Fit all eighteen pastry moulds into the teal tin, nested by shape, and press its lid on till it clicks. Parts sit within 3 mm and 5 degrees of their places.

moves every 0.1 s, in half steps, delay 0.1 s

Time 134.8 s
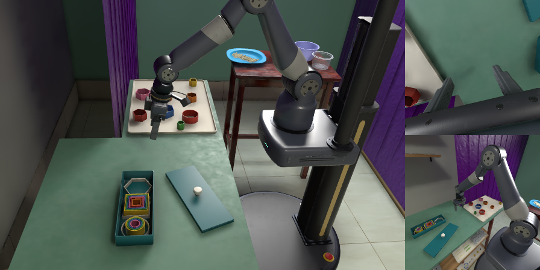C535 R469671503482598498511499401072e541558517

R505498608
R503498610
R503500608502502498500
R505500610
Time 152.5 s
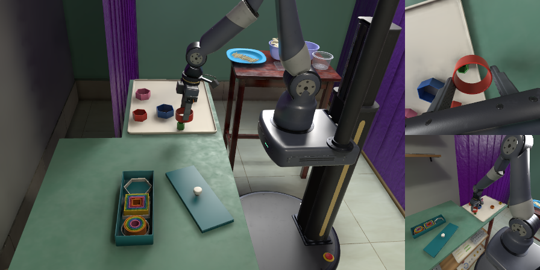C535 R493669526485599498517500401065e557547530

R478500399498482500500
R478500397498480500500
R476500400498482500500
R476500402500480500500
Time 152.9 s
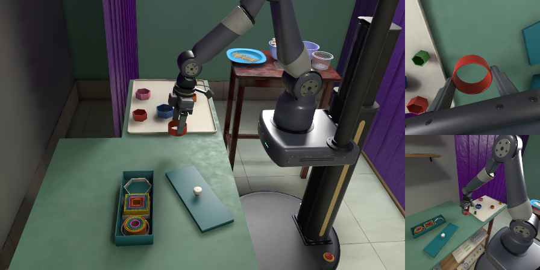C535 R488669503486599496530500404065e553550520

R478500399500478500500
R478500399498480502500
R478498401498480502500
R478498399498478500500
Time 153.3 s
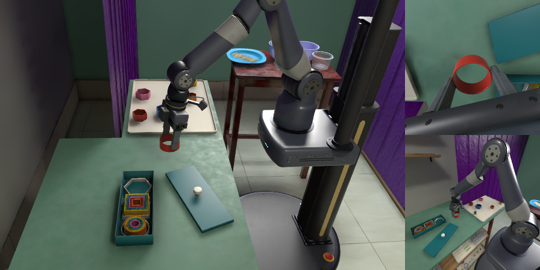C535 R483669481487599494544501410065e548555510

R478500399498478500500
R478500399498478500500
R478498399500480500500
R478498401500482500500
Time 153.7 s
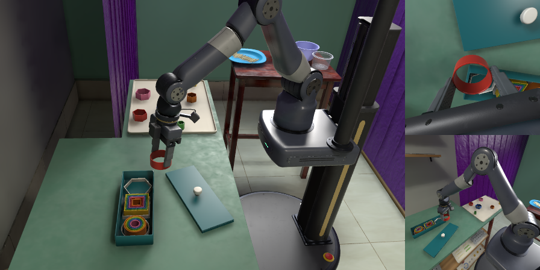C535 R478669458488599492558500419065e544562499

R478500401498482500500
R478500403498482500500
R478500401498484502500
R478504401498486502500
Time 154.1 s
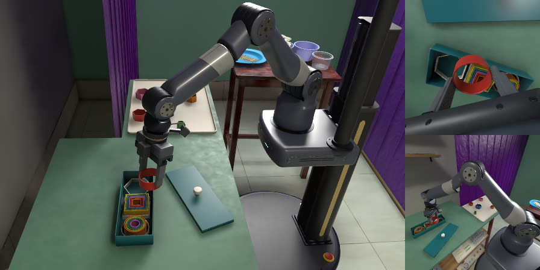C535 R474669435490599490569500428065e539573488

R480510405500486500500
R483516419500490500500
R485518433498492502500
R488516457498494502500
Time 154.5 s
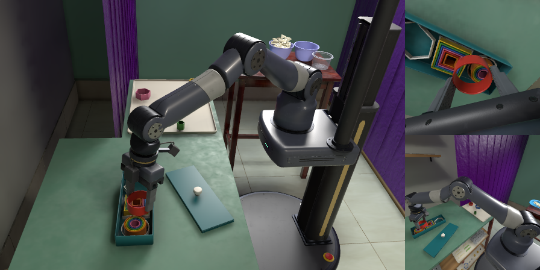C535 R469672414491599490576500435065e534591476

R494512474
R499504490498498500500
hold
R500496502
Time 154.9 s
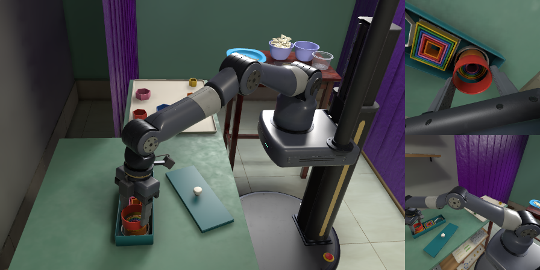C535 R468675407491599489578500438065e533601472

hold
hold
hold
R502502502496500502500
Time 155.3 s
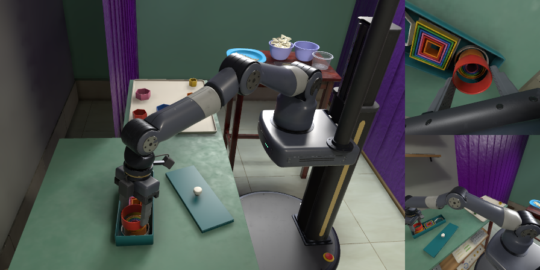C535 R467675407491599488578500438065e533601472

R504506502495500506500
R504506504493500507500
R504508504493500507500
R500508504494500504500
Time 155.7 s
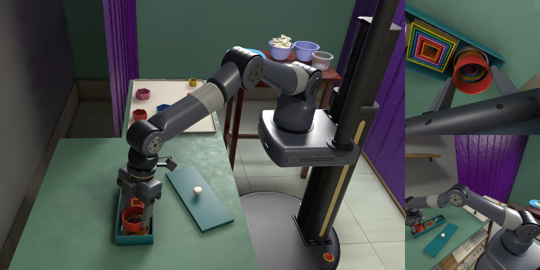C535 R468677407487598484578500438065e534596473

R502508502
R502508502
R502508502
R502508502
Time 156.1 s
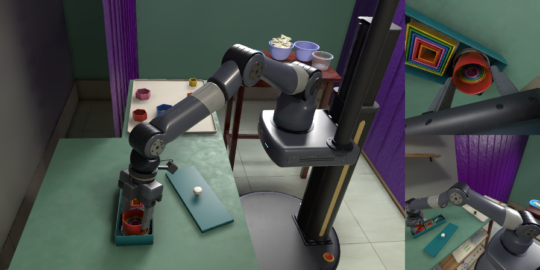C535 R468679407486597483578500438065e534595473

R500506502
R500506502
R502504502
R504502502
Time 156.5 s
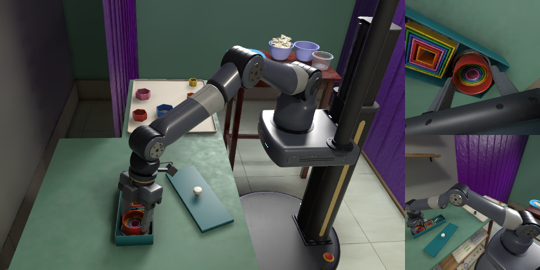C535 R468681407486597483578500438065e534596473

R504500504
R502500504
R502500504
R502502504
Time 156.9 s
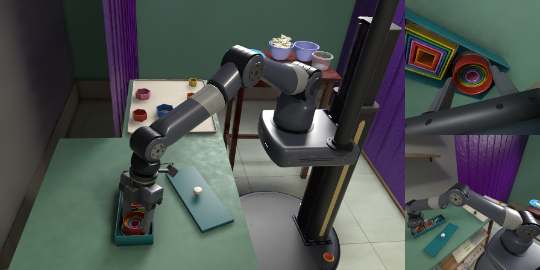C535 R468681407486597482578500438065e534596473

R502504502502500498500
R502508502506500496500
R500508502507500493500
R500506500506500496500
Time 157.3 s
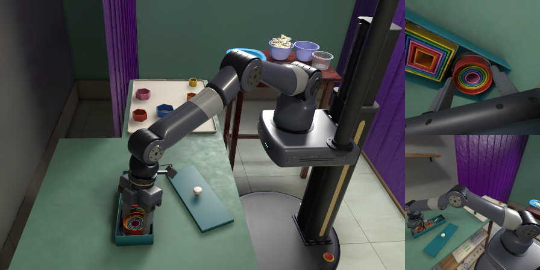C535 R468683407488598485578500438065e533598472

R500506500506500496500
R502504500
hold
hold
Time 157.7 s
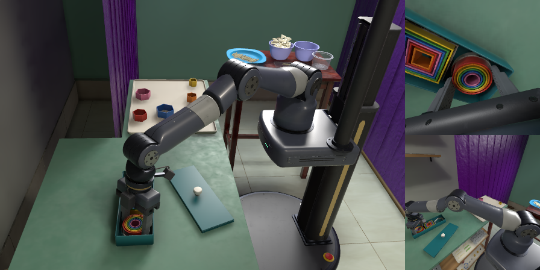C535 R468684407491599488578500438065e532604471

R500498502500500500510
R500498502500500500506
hold
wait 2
R502488502
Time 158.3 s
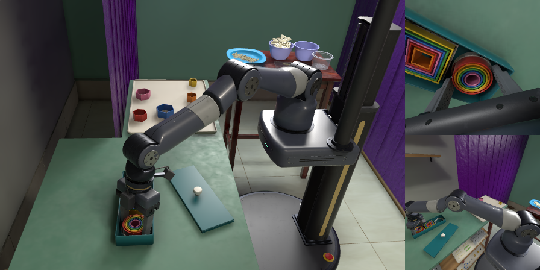C535 R468685407491599489578500438071e532605471

R502476502
R502458502
R500442504
R504442520500502500500
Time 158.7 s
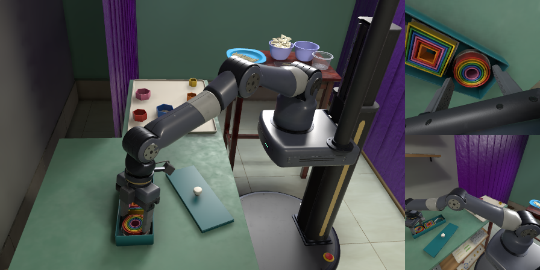C535 R468678407491599488578500438071e532603471

R510462545500502500469
R514478569500504500500
R519488591500506498500
R520492601502510498500
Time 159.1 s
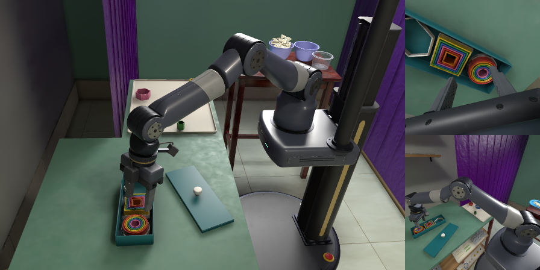C535 R470671418491599489577500436056e535589477

R521494605502512498500
R522496603502512498500
R522498603502514496500
R521498605502518496500
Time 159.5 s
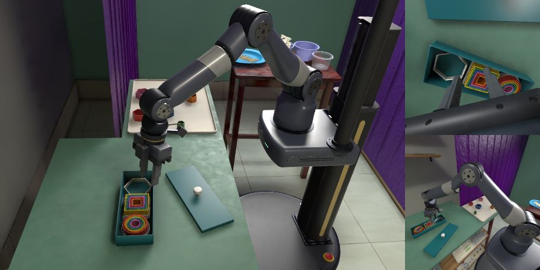C535 R474670441491599490571499429040e538573489

R521498605504518496500
R522498603504518496500
R523498605504520496500
R520498603504520496500
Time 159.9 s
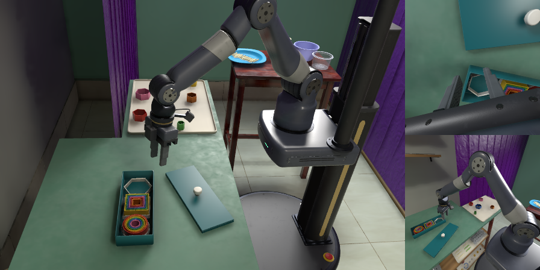C535 R478671464493600493560498420040e541564500

R520498603504520496500
R520498603502520496500
R522498603502520496500
R520498603504520498500
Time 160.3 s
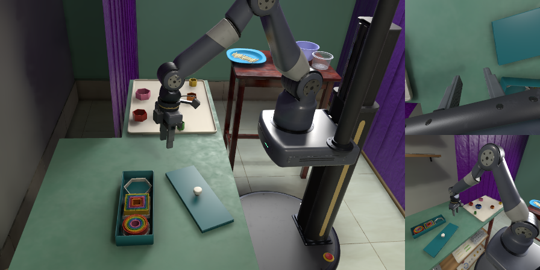C535 R482671486495600495546498411040e544558511

R520498603504520496500
R522500601504518496500
R522502603504516498500
R520506601502514498500
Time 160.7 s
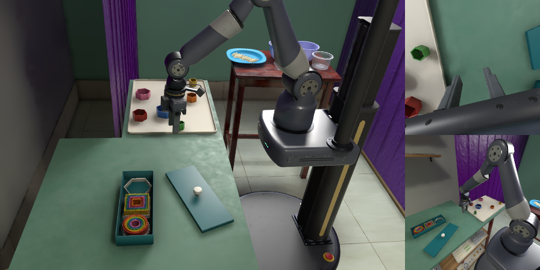C535 R486671509498600498533499406040e546554521

R520514601502514496500
R519522589502512498500
R516528573502508498500
R512526549502506498500
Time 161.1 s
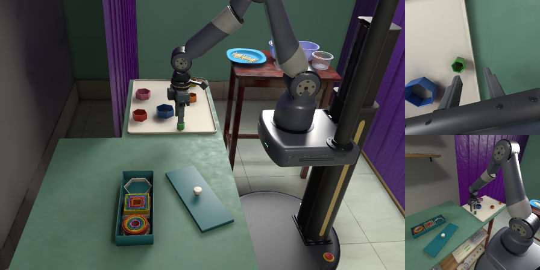C535 R490675529499600499524499403040e547553530

R506518530502504500500
R503510514502502500500
hold
R500500502
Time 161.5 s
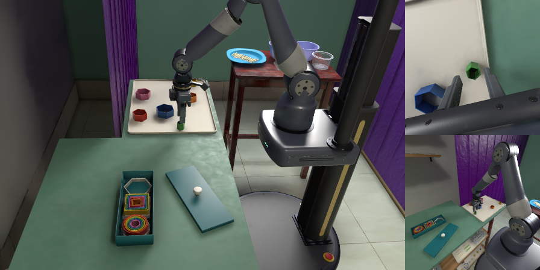C535 R491678535500600500521500402040e544555533

hold
hold
R500504500
R500512498
R500522498
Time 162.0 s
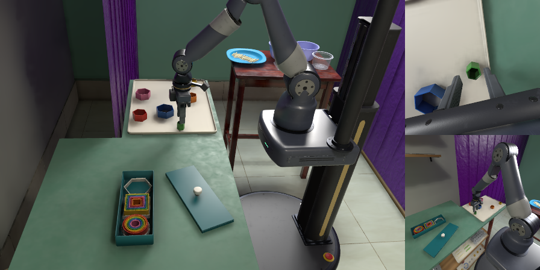C535 R491679535500600500521500402040e544555533

R500526500
R502524500
R502514500500498500500
R502506500
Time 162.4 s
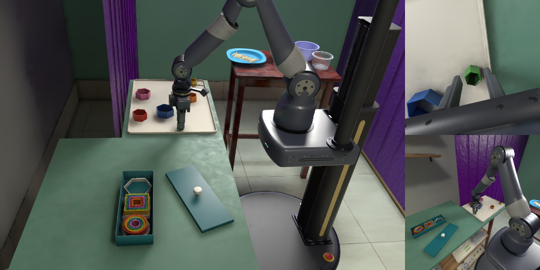C535 R490684535500600500521500402040e540557533

hold
hold
R502500500500500500475
hold
hold
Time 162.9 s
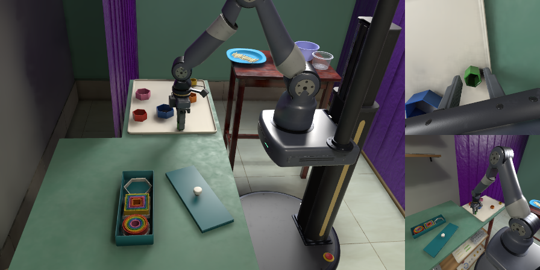C535 R490685535500600500522500402036e539558533

R500498502
hold
hold
R502496500
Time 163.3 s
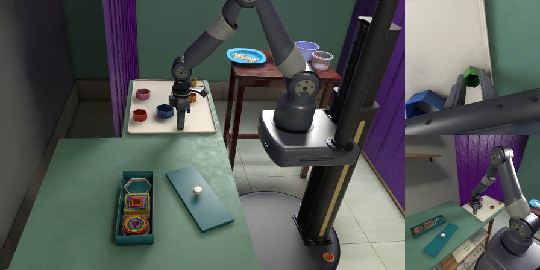C535 R490685535500600500522500402025e539558533

R502484500
R500468498
R500450494
R494440480
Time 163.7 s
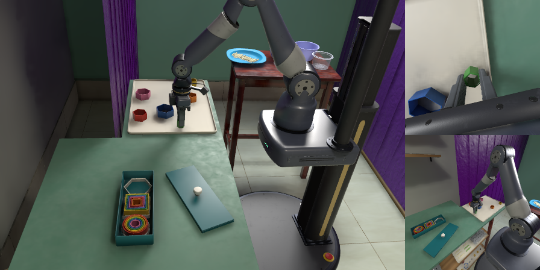C535 R490682535500600500522500402025e542556533

R484448449500502500500
R473464420
R468480404500502500500
R470492404
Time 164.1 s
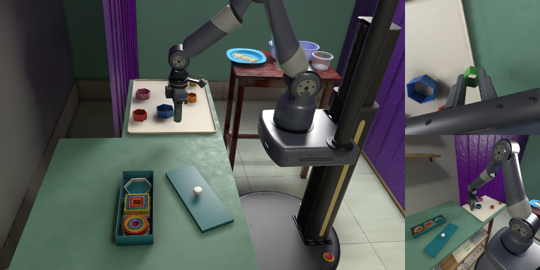C535 R487671524500600500521500402025e547553528

R470496402498504502500
R468498402
R468498400498504500500
R468500400498504500500
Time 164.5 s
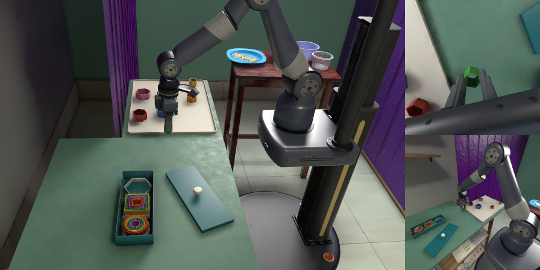C535 R480669502500600500519500402025e543557518

R468500402500504500500
R470500402500504500500
R470500402498504500500
R468502400498504502500
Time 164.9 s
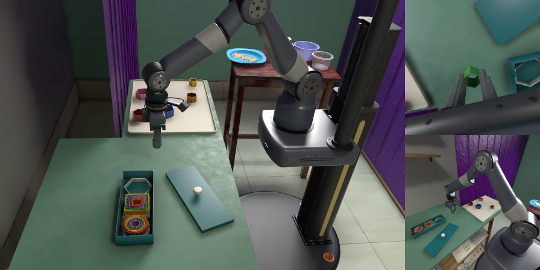C535 R473670480500600501516501401025e537564507

R468506404498504502500
R473510410498504500500
R475518420
R481520437500502500500
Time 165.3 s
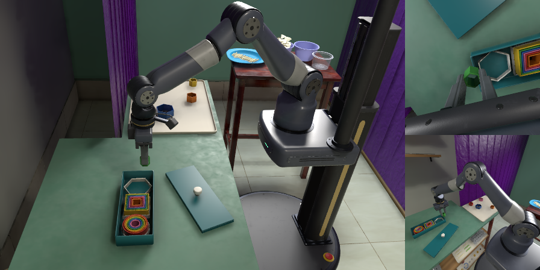C535 R467671458500600500513500401025e532575495

R489516461
R494510478
R498504494498500502500
R500500500
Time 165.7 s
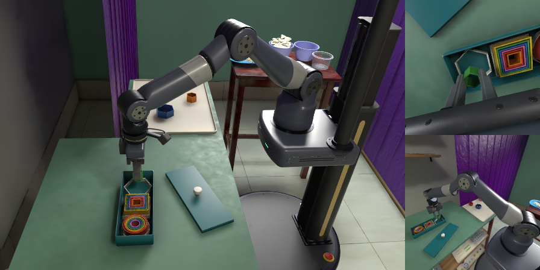C535 R463675447501600501512500401025e529584489

hold
hold
hold
R502502502
R502506502
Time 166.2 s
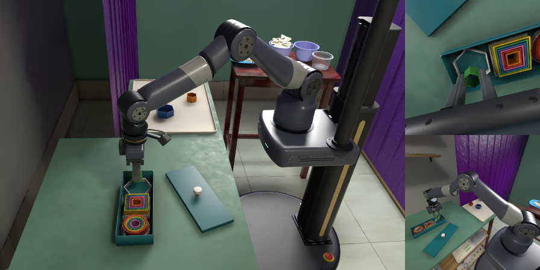C535 R463675447500600500512500401025e529584489

R502508502
R502508502
R502508502
R500508502
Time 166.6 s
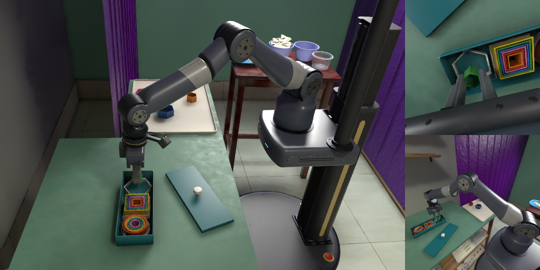C535 R463678447500600500512500401025e528585489

R500508504
R502508504
R502508502
R502508502
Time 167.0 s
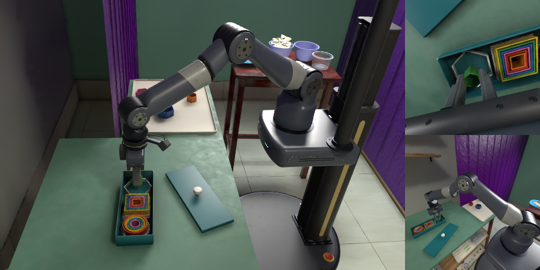C535 R463680447500600500512500401025e528586489

R502508502
R502508502
R502506502
R502506502
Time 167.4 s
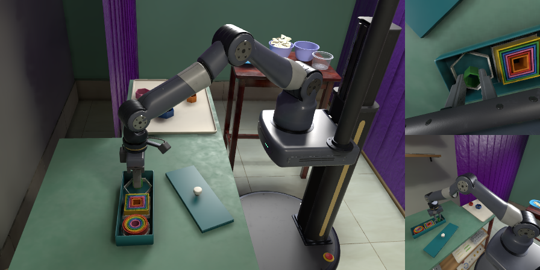C535 R463682447500600500512500401025e527587488

R502508502
R502508502
R502508502
R502506502
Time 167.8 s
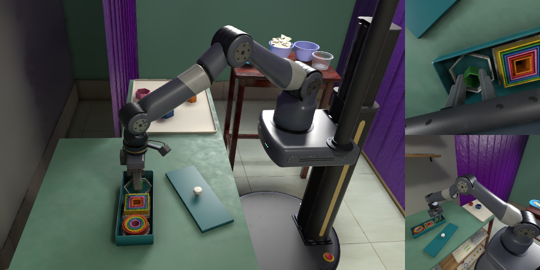C535 R463684447500600500512500401025e527588488

hold
hold
R500500502500500500510
R500500502500500500508
hold
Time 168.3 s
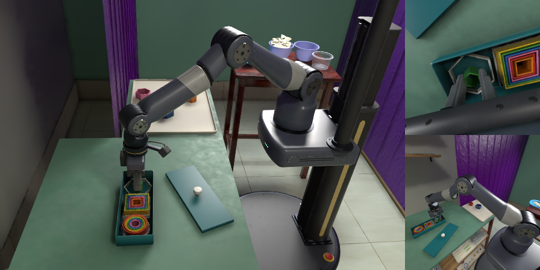C535 R463685447500600500512500401025e527588488

hold
R502492502
R502482502
R502468506
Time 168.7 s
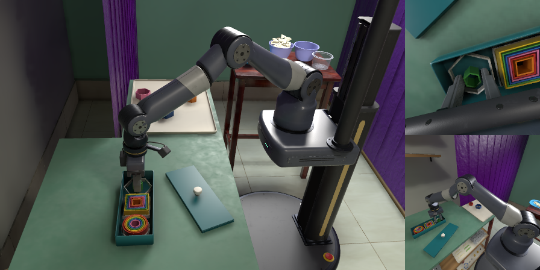C535 R463685447500600500512500401033e527588488

R505456514
R509454531
R513464561
R517478587500500500515
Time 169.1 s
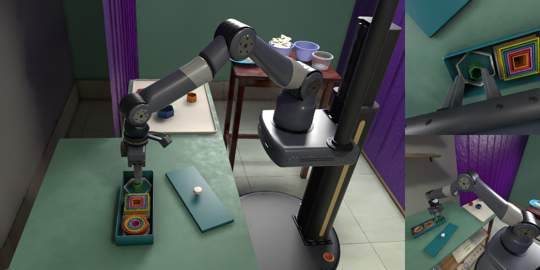C535 R464677450500600500512500401033e529582491

R522488601500498500500
R525492604
R525496604500498500500
R525498606
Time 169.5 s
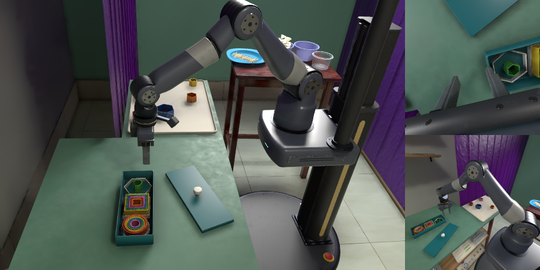C535 R468674471500600500512500401048e533571502

R525498604502496498500
R524496602
R522498603500496500500
R523498605
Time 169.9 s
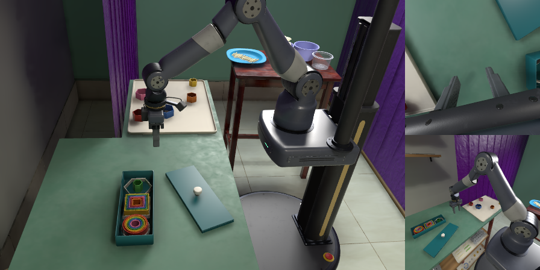C535 R472674491500600500515500401048e536563513

R524498602500496500500
R524498602502496500500
R523498605502496500500
R522498603
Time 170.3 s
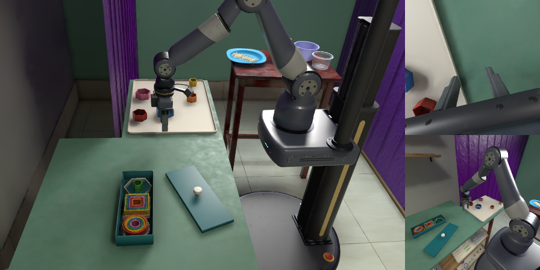C535 R477674517500600500518500402048e539558525

R524500602500496500500
R524500602
R523498605502496500500
R522498603502494500500
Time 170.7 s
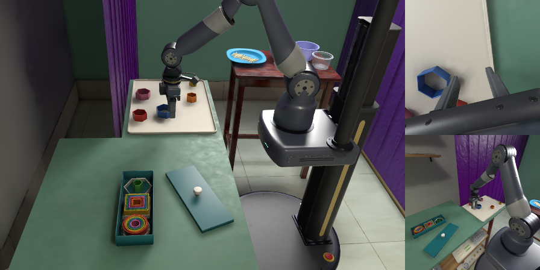C535 R482674540500600499520499402048e542556536

R525498604
R524500600502496500500
R522500603502496498500
R522500603500496498500
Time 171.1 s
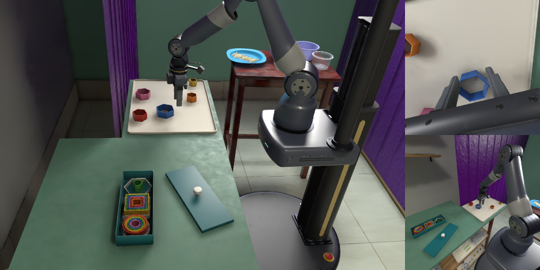C535 R486674562499600500524500403048e544556546

R522500603500496500500
R522498603
R524498602502496500500
R524500600
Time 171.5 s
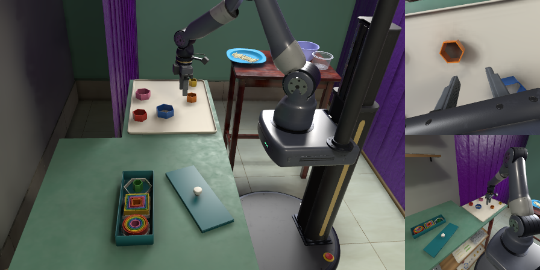C535 R491674586500600499527499404048e546558557

R523500605502498500500
R522502603502498500500
R522504601
R524510596500498500500
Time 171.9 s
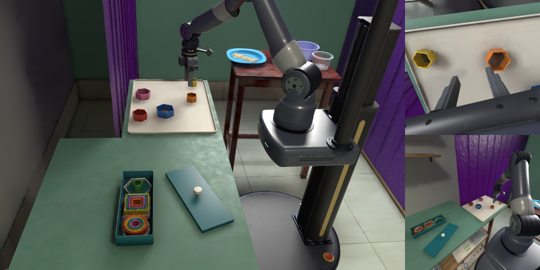C535 R495674608500600500529500404048e547562569

R521514587
R516516569502498500500
R510514545
R506510524
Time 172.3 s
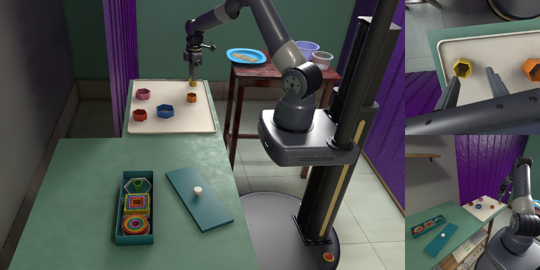C535 R499677626500600499530499405048e548569579

R503504510500500500500
hold
hold
R502498498
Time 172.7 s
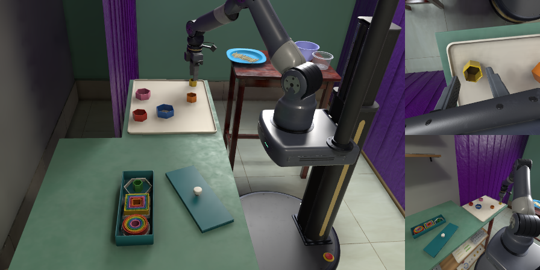C535 R500679631500600500531500405048e547571582

hold
R502498498
R502498496
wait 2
R498508500
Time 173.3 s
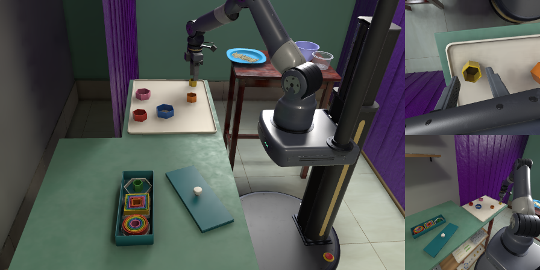C535 R500678630500600500531500405048e548571581

R496516500
R498524500500498500500
R500526500
R502520500
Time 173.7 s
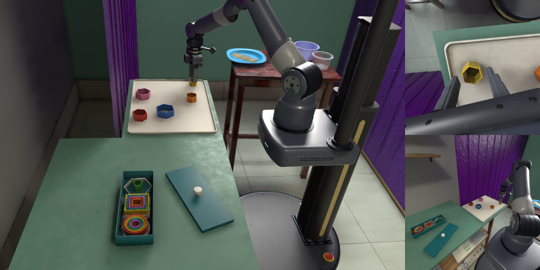C535 R500682631500600500531500405048e546573582

R502512498
hold
hold
R500498500500498500476
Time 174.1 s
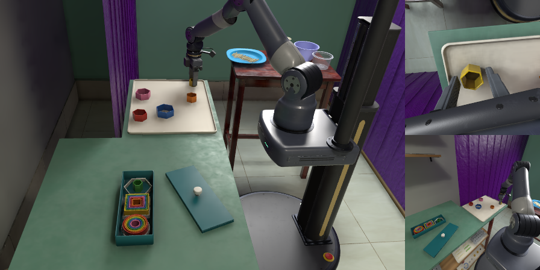C535 R500685631500600500532500405048e545574583

hold
hold
hold
R502496498
